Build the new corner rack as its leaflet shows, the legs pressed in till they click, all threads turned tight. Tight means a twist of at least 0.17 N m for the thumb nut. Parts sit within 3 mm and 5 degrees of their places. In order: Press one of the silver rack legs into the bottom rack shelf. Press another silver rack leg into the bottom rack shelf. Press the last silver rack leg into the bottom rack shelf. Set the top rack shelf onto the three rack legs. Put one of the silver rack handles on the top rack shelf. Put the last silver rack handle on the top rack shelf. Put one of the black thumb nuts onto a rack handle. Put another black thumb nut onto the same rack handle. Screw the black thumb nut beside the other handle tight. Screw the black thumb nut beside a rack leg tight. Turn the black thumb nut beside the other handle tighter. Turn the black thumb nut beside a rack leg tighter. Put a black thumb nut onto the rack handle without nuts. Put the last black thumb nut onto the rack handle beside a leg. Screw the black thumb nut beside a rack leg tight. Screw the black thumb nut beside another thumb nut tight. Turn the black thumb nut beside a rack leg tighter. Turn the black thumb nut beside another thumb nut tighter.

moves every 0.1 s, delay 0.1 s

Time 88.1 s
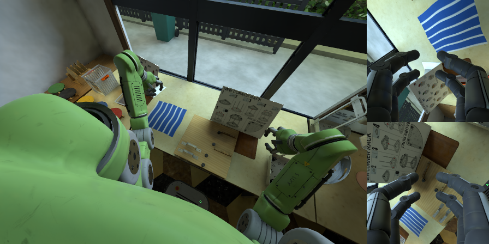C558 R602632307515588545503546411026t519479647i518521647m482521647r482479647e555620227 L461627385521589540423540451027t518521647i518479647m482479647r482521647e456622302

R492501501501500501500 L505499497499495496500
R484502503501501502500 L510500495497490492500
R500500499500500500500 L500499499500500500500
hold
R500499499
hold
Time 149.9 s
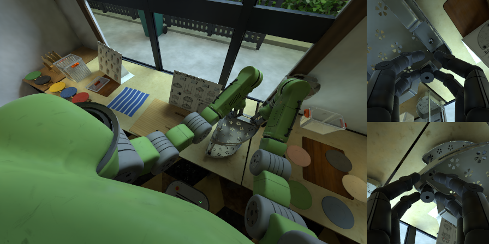C558 R606648338500600500404500473025t519479646i518520646m482521646r482478647e574613272 L570648355500600500463500593004t518512644i518493642m482482646r482517645e512606307

Lt500497499i500505499
Ri500501500 Lt500503502i500496503m500511497r500491497
Lt500508503i500489505m500503499r500498500
Li500490504
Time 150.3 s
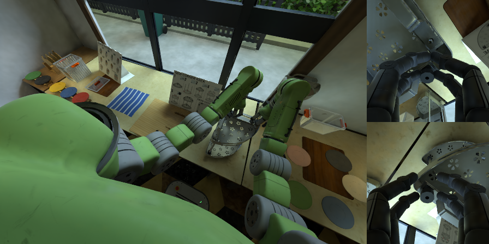C558 R606648338500600500404500472029t519477647i518522647m482523646r482477647e575613272 L570648355500600500463500593003t518512644i518493643m482482646r482517646e512606307

Lt500501500i500498500m500510496r500492497
Lt500493497i500510496m500517494r500484494
Lt500490496i500513494m500519492r500482492
Lt500493497r500482493
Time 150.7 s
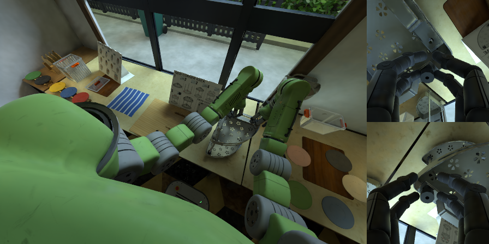C558 R606648338500600500404500472029t519477647i518522647m482523646r482477647e575613272 L570648355500600500463500593000t518510643i518496641m482482646r482517646e512606307

R500498499500490500500 L498498501500510500500t500499500i500501500m500515495r500486495
R503498500500468500500 L498498505500532500500t500506502i500493503m500507498r500495498
R505499502500451499500 L498498508500549500500t500508503i500490504m500503499r500498500
R505499504500446499500 L499499509500555500500t500505502i500493503m500506498r500496499
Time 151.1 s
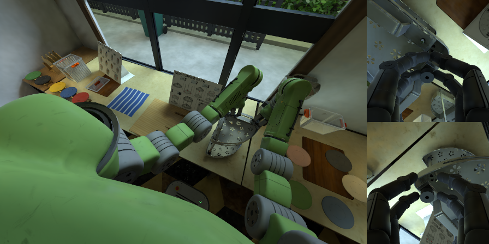C558 R607648339500600500424500436029t519477647i518522647m482523646r482477647e575611273 L570648358500600499504501600006t518514644i518492643m482482646r482518646e513603309

R504498506500446499500 L501499508500556499500t500497499i500504498m500514495r500488496
R503498507500445500500 L503498507500556499500t500491496i500512494m500520492r500481492
R501498507501445500500t500505500i500495500m500496500r500505500 L505498506501555499500m500519492
R499498507501445500500 L507498505501555499500t500495498i500507497r500482493
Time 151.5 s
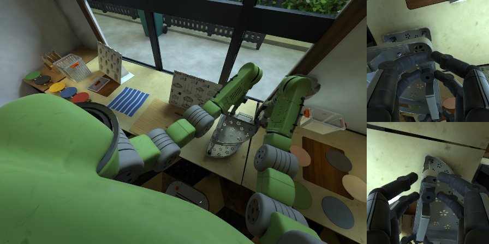C558 R609648342500600500496500400028t519478647i518522647m482522646r482478647e576605275 L571648361500600499577501564000t518510643i518497641m482483646r482517646e514597310

R498499505501456499500t500505500i500495500m500496500r500505500 L505498503500545500500t500498499i500502499m500517493r500484493
R498498502501477499500t500505500i500495500m500501500r500505500 L502498501500524500500t500504502i500494503m500509497r500492497
R498498500500493500500t500502499i500498499m500498499r500502499 L500498499501507499500t500510503i500485505m500499499r500501500
Rt500505498i500492497m500492497r500508497e499485499 L498498499t500512504i500482506m500495501r500505501
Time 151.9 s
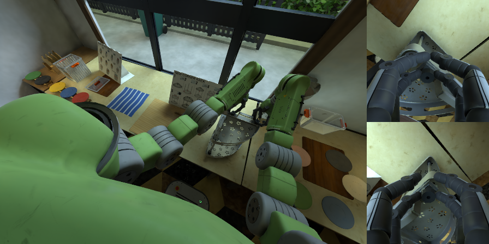C558 R609647344500600500537500407015t519485647i518516647m482521646r482482647e576603276 L573648362499600500596501527005t518513644i518492643m482482646r482518646e515594311

R499499497500512500500t500508496i500487494m500484495r500515494 L496499498500488499500r500506501
R499499493501533500500t500511496i500483493m500480493r500519492e500498497 L493499496500467500500m500496501r500505501
R499499491500549500500i500488495m500481493 L491499493500451500500t500502500m500498500r500502500
R498498490500554500500t500504498 L491499491500446500500
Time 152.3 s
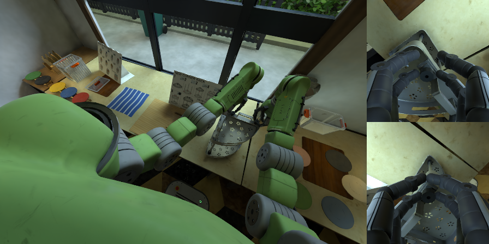C558 R609648342500600500495500400000t519492643i518504642m482518646r482483646e576603273 L572648361500600500576500564027t518522647i518479647m482477647r482523647e514598310

R496499490500555500500t500498500i500502501m500490496r500510496 L493500491500445500500
R495499492500555500500t500493502i500509503m500497499r500503499 L495499491500445500500
R493499493499555500500 L497499490500445500500t500495500i500506500m500505500r500495500
R492499495499555500500t500497501i500505502m500495498r500506498e497504500 L499500490499446500500
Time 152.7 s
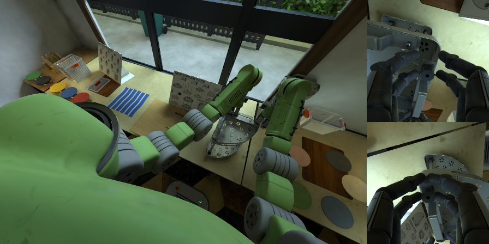C558 R608648339500600500423500436007t519487645i518510644m482518646r482482646e575608272 L570648357500600501504499600027t518522646i518479647m482477647r482522646e512604308

R493499496500544500500e497499500 L500499492499456500500i500506500m500505500
R495499497500523500500t500497501i500504501m500498500r500503499e499498501 L500498496500476501500t500495500i500504499m500505500r500499500
R497498499500507500500t500493502i500509502m500503501r500498500e500498503 Lt500499500i500503499m500503499r500497499
Rt500491502i500510502m500504501r500496500 L498500499500500500500t500495498i500509497m500509497r500491497
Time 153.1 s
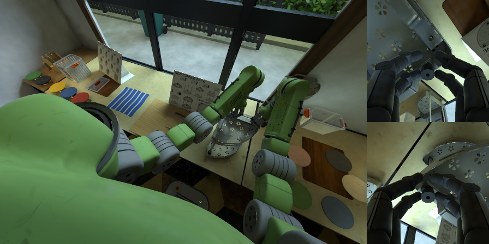C558 R606648338501600500404500473015t519484646i518515645m482519646r482481647e574608271 L571647356499600500463499593015t518516646i518485646m482481647r482520647e513605307

R500499500500489500500t500494501m500504500r500496500 L497499501500512499500t500492496i500515494m500516493r500484494
R503499501500467500500i500504501r500497500 L497499504500533500500t500489495i500518492m500520492r500479492
R505499503500451500500m500501500 L498499507500549500500i500512494r500480492
R505499504500446500500i500501500 L499498507500554500500t500497499i500504498m500516494r500483494
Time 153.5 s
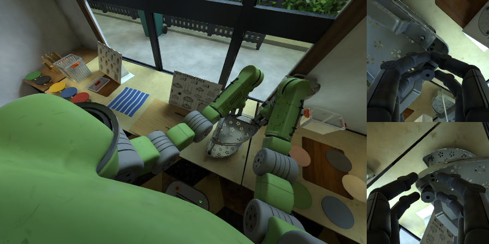C558 R608648339500600500423500436028t519478647i518522647m482523646r482477647e574605272 L570648357500600500505500600000t518509643i518497642m482483646r482518646e513603308

R504499505500445500500 L500498507500555500500t500505502i500494502m500506498r500494498
R502499506500445500500 L502499507500555499500t500506502i500492503m500504499r500496499
R500498507501445500500t500506500i500495500m500495500r500505500 L504499505500555499500t500505502
R498499507501446499500 L505498504501555499500t500498499i500501499m500511496r500490496
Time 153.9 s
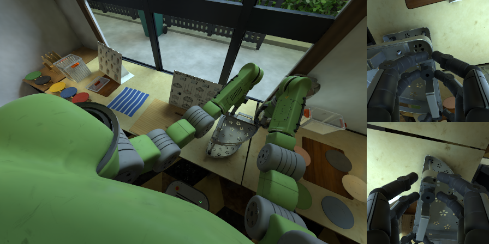C558 R609648342500600500496500400027t519479647i518522647m482522647r482478647e575599274 L572648361500600500577500564007t518514645i518491644m482481647r482518646e514598310

R498498506501456499500i500495500m500495500r500505500 L504498503501544500500t500497499m500511496
R498499503500476500500t500504500i500495500m500495500r500505500 L501499501500523500500t500501500i500498500m500506498r500495498
Rt500502499i500497499m500497499r500503499 L499499499500507499500t500508502i500488503m500499500r500502500
Rt500506498i500492497m500491497r500510497 Lt500510502i500484504m500496500r500504500
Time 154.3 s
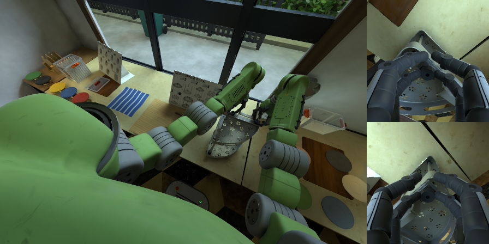C558 R609648344500600500537500407014t519485647i518516647m482518647r482481647e575597275 L573647361500600500596500527009t518515645i518490644m482481647r482519646e515595311

R499499497501512500500t500510496i500486494m500484494r500516494 L496499498500489500500m500495500r500504500
R500499494501533500500t500511495i500484493m500480492r500520492 L494499497500467500500t500504501r500503500
R499499491500549500500 L492499495500451500500m500498500
R498499490499554500500t500502499i500496499m500484494r500516494 L492499493500446500500
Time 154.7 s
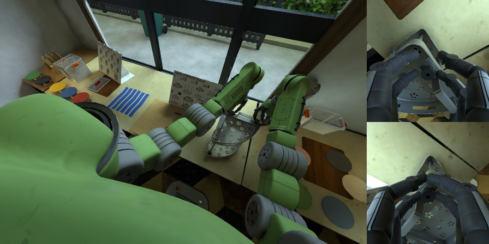C558 R609648342500600500495500400000t519493643i518505642m482517646r482483647e575600273 L572647360501600500576499564029t518522647i518478647m482477647r482523646e514598310

R497498491500555500500t500495502i500507503m500495498r500505498 L493500492500445500500m500501500
R495499492500555500500t500494502i500508503m500497498r500504498 L495500491500445501500
R493499493499555500500 L497499491500445501500t500494500i500505500m500505500r500495500
R492499494499555500500t500501499i500499499m500491496r500510496 L499499490500445500500
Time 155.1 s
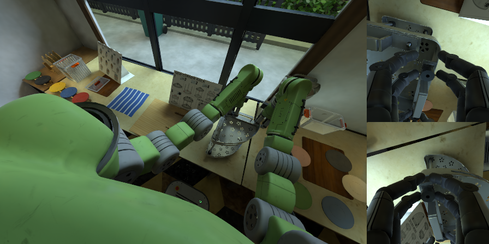C558 R608648339500600500423500436008t519488645i518511645m482517646r482482646e574605271 L570647357500600501504499600028t518522647i518478647m482478647r482522646e513603308

R493499495500545500500m500491497 L500499492499456500500t500494500i500505500m500505500
R495499497500523500500t500498500i500502500m500497499r500505498 L499499496499477500500t500499499i500502499m500502499r500499499
R497499499500507500500t500491502i500510503m500503501r500498500 L498499499500492500500t500496498i500507497m500507497r500494498
Rt500488502i500513503m500506501r500496500 L498499499t500492497i500513495m500514495r500488496
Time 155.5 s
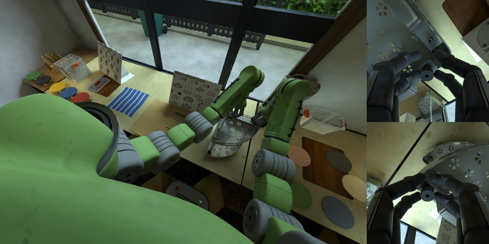C558 R606648338501600500404501473010t519486645i518512644m482517646r482481646e574608271 L570647356500600500463500593017t518516646i518483646m482480647r482518646e513605308

Rm500506501r500496500 Lt500488495i500517493m500520492r500482493
Rt500496501
Rm500502500 Lt500507503i500491504m500503500r500499501
Lm500503501
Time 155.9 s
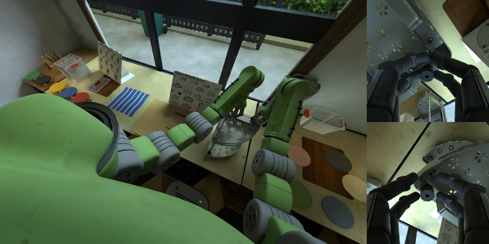C558 R606648338501600500404500473028t519478646i518522646m482523647r482477646e574608271 L570647355499600500463500593000t518509643i518494642m482481646r482517646e513605307

R500499499500490500500 L498499501500511500500t500505503i500493504m500502500r500499500
R503499500500468500500 L498500505500533500500t500496499i500505499m500509497r500492497
R505499501500451500500e504485502 L498500508500549500500t500490496i500514494m500516493r500485494e501496504
R506499503500446500500 L500499509500555499500t500488495i500518492m500520491r500481492
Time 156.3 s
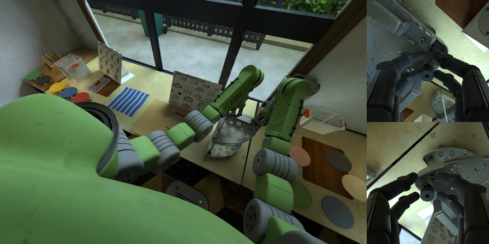C558 R607648338500600500423500436028t519478647i518522646m482523646r482477646e574605271 L570648358499600500505500600002t518510645i518492644m482482647r482517646e513604309

R505499505500446500500 L502499509500556499500t500492496i500512494m500519492
R503500506500446500500 L503498507500556500500t500497498i500505498m500515494r500486494
R501499506500445500500t500505500i500495500m500496500r500504500 L505498505501556500500t500504502i500495503m500505499r500496499
R500498507500445500500 L507498504501556499500t500505502i500494503m500504499r500497499
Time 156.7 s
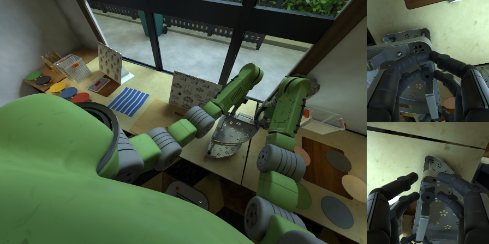C558 R609649341500600499494499400027t519478647i518522647m482522646r482478646e576599273 L572648361499600500578500563000t518509644i518495643m482482646r482517646e515599311

R499499505501455500500t500505500m500496500r500504500 L505498503500546499500t500505502i500493503m500504499
R498499502501477500500t500505500i500495500m500495500r500504500 L502499501500524499500t500506501i500492502m500502499r500500499
R498499500500493500500r500504500 Lt500509501i500489501m500498499r500504500
R499499499500500499500t500501500i500499500m500499500r500501500 Lt500509501i500488501m500497500r500505501
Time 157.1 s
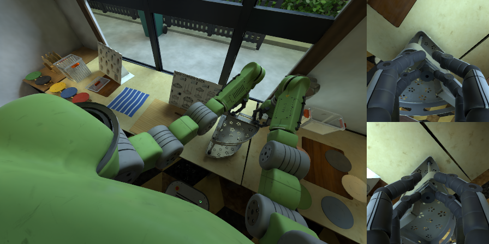C558 R609648343500600499535499406014t519485647i518516647m482519647r482481647e576597274 L574648362500600500597500525014t518516646i518486646m482480647r482518646e516596312

R499499497500512499500t500503499i500495498m500494498r500506498 L496499498500489500500m500497500r500505501
R499499494500533500500t500507496i500489495m500487495r500513495 L493499496500467500500
R499499492500549500500t500512494i500483492m500480491r500519492 L491500494500451500500m500499500r500501500
R498499491500554500500r500519492 L492500493500446500500
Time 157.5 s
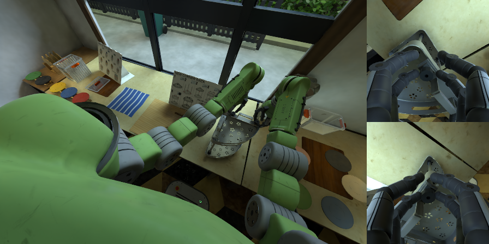C558 R610649341500600499493499400000t519492643i518506642m482518646r482483646e575600273 L572648361501600500578499563029t518522647i518477646m482477647r482523647e514600310

R496499491500555500500t500505498i500492496 L493500491499445500500
R494499491500555500500t500499501i500501501m500489496r500510496 L494500490499445500500
R493499493500555500500t500494502i500508503m500496499r500503499 L496500490500446500500t500495500i500505500m500505500r500495500
R492499494500555500500t500495502 L499499490500446500500
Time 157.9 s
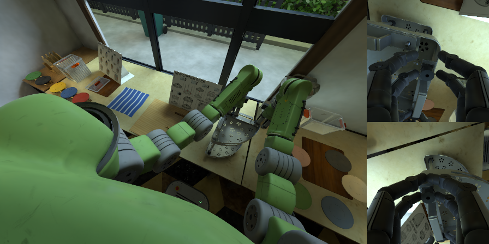C558 R608649338500600500422500437000t519491644i518507643m482518646r482482646e575606271 L571648357501600501507499600028t518522647i518478646m482478647r482522647e513605308

R493499496500545500500t500495501m500497499r500503499 L500500492499455500500t500495500m500505500r500495500
R496499498499524500500t500495502i500507502m500499500r500501500 L499499496499476500500t500495500i500505500m500505500r500495500
R498499499t500492502i500509502m500503500r500498500 Lt500499500i500502500m500501500r500498500
R499499499500500500500t500491501i500510502m500504500r500496500 Lt500497498i500505498m500506497r500493497
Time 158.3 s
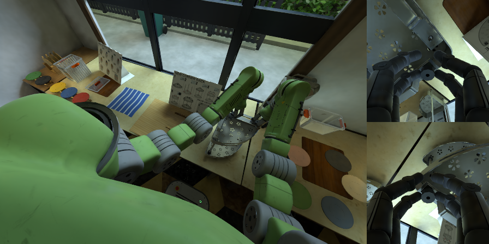C558 R606649337500600500403500475016t519484646i518516646m482520647r482481646e574608271 L571648356501600500466500594016t518515647i518484646m482481647r482519648e513607308

R500499500500488500500i500507501r500496500 L498499501500511500500t500493497i500510496m500513495r500486495
R503499501500467500500 L498499504500533500500t500488495i500517493m500520492r500480492
R505499503500451500500 L498499506500549500500t500490496m500521492r500480492
R505499504500446500500 L499499507500554500500m500520492
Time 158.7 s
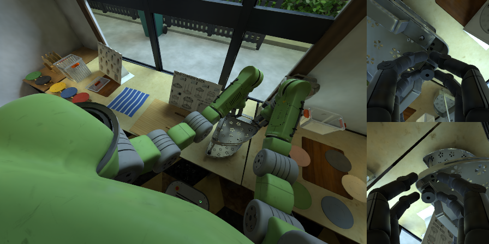C558 R608649338500600499423499437029t519477646i518522647m482523646r482477646e575605271 L571648357500600499508501600000t518507643i518495642m482482646r482517646e513605309

R503498506500445500500 L501498507501555500500t500498499i500503498m500517493r500483493
R502499507501445500500 L502498507501555500500t500505502i500493503m500506498r500494498
R501499507501445500500t500504500i500495500m500495500r500505500 L503499506500555499500t500507502i500491503m500504498r500496498
R499499507500445500500 L505499504500555499500t500506502m500505499
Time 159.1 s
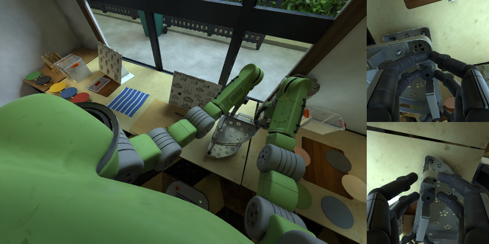C558 R610649341500600499494499400028t519478646i518522647m482522646r482478646e576600273 L572648361500600499578501562004t518511644i518491644m482481646r482518647e515599311

R497498506500456499500t500504500i500495500 L504499503500545499500m500505499
R498498502501477499500t500504500i500495500m500495500r500505500 L501498501501524500500t500504501i500495501m500502499r500499499
R498499500501493500500t500504500i500496500m500499500r500501500 L499498500501507500500t500507501i500492502m500498500r500503500
Rt500504501m500500499 L498499499t500508501i500491502m500497500r500504500
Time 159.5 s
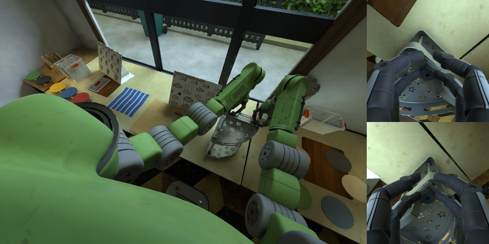C558 R609648343500600500535500406016t519484646i518516647m482519647r482481647e576598274 L574648361499600500597501524017t518517646i518484645m482480647r482519646e516596311

R499499497500512500500t500501499i500496498m500494498r500506498 L496499498500488499500m500497500r500504500
R500499494500533500500t500505497i500490495m500486495r500513495 L494499497500467500500m500498500
R499499491500549500500t500509495i500484492m500479492r500520492 L492499495500451500500i500499500
R497499490500554500500t500509496i500485494m500479492r500520492 L492499493500445500500
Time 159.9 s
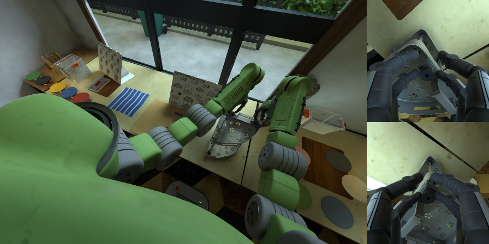C558 R610649341500600500493500400001t519489644i518507642m482518646r482483646e576600272 L572648361500600500578500563029t518522646i518478647m482477647r482523646e515600310

R496499491500555500500i500491496r500519492 L493500492500445500500
R494499492500555500500t500502499i500497499m500483493r500516493 L495499491500446500500
R493499493499555500500t500495502i500507503m500493498r500506498 L496499491500446500500t500495500i500505500m500505500r500496500
R492499495499555500500t500494503i500509504m500495499r500504499 L498499491499445500500e500503497
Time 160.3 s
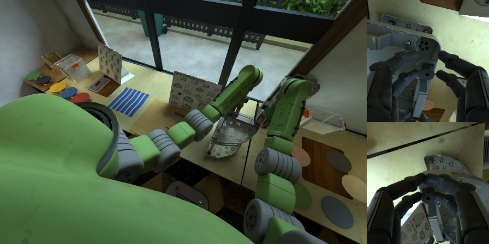C558 R608648338500600500422500438000t519490643i518504642m482518646r482483646e575606271 L571648358501600501507499600027t518521646i518478647m482478647r482523646e513605309

R493499497500544500500t500494502i500509504m500496499r500503499 L499500492499455500500i500505500m500505500r500496500e502501498
R495499498500523500500t500494501i500509502m500499499r500501499e500502500 L499500496500476500500t500497500i500503500m500504500r500496500e502501500
R497499499500508501500t500493501i500510502m500502500r500497500e501498501 Lt500498499i500504499m500504499r500496499e502500501
Rt500493501i500510501m500504500r500496500 Lt500494498i500510496m500511496r500490497
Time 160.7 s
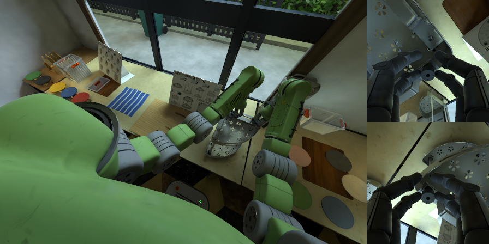C558 R606648337500600500403500475017t519482646i518515646m482519647r482481646e574608270 L571648356500600500465500594017t518516646i518483647m482482647r482519647e513606307

R499499499500500500500m500504500r500496500 Lt500490495i500516493m500518492r500483493
L498499499500500500500t500490496i500516493m500519492r500482493
Rr500499500 Li500509496r500483493
R500499500500489500500 L498498501500510500500t500503501i500496502m500509497r500492497
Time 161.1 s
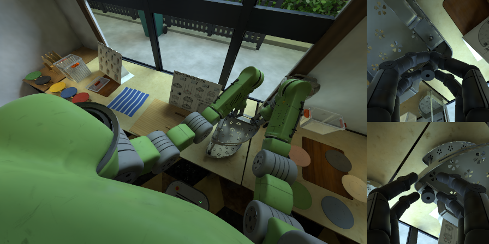C558 R606648337500600500403499475029t519477647i518522646m482522647r482477646e574608270 L571648355500600500465500594000t518508643i518496641m482483646r482518646e513606307

R503499501500467500500 L498498504500532500500t500507503i500490504m500503499r500498499
R506499503500451499500 L498498506500549500500
R505500505500445499500 L499499507500554500500t500500501i500499500m500510496r500491497
R504499507501445500500 L501499507500554499500t500492497i500511495m500517493r500483494
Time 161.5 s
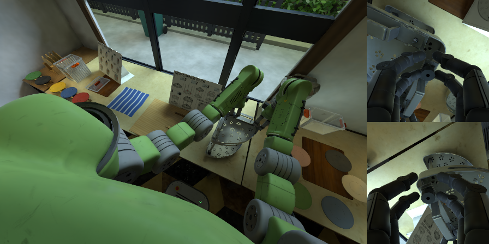C558 R609648339500600499437499423029t519477647i518522646m482523647r482477646e575604272 L571648358500600500526500596010t518514645i518488645m482482646r482519646e513602309

R502499507501445500500 L503499506500555499500t500490496i500514494m500519492r500481493
R500499507501445500500t500505500i500495500m500495500r500505500 L504498505500555500500i500510496r500482493
R498499507501444500500 L505498504501555500500t500499499i500502499m500516494r500486494
R498499506501455499500t500505500m500495500 L504498502501545499500t500501500i500499500m500514495r500488496
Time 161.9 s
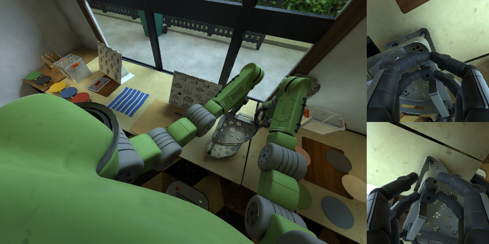C558 R610649342499600500515500401023t519481647i518519646m482520647r482480646e576598273 L573648361499600499589501546000t518508643i518496641m482483646r482517646e515596311

R498499503500476499500t500505500i500495500m500499500r500505500 L501498500500524499500t500505501i500493502m500507497r500494498
Rm500500499r500505500 Lt500511503i500485504m500498500r500502500
Rt500502499i500496499m500494498r500504499 Lt500512503i500483505m500495501r500505501
R499499497501512500500t500505497i500491496m500486495r500510495 L497499499500488500500t500509502m500495500
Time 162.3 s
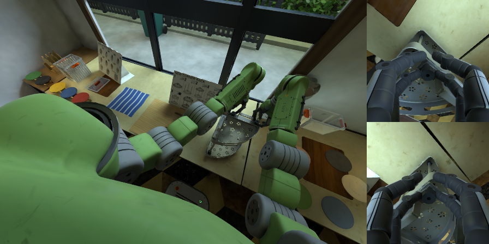C558 R609649343500600500536500407013t519485646i518515646m482521647r482483647e576597274 L574648361500600499597500526018t518518646i518484645m482481646r482520646e515595311

R500499493501533500500t500510495i500485493m500479492r500517492 L494499497500467500500r500504501
R499499491500549500500t500510496i500485493m500478492r500519492 L492500494500451500500m500498500r500502500
R498498491500554500500i500491496 L492500493500446500500
R496499491500555500500t500502500i500497499m500483494r500515494 L493500493500445500500
